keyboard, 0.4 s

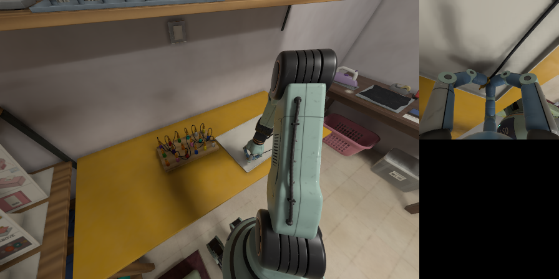R 233 692 454, -10 99 -6, 53 0 -85, 5, tips 0 -13 131, 7 7 131, -6 6 131. Base. Head -34 49. Camera 713, 0 75 66, 100 0 0

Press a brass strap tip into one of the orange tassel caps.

> a51 r65 s27 i4 q5 x5 thumb 0 1 -1 index -2 -1 -2 middle 2 -2 -2
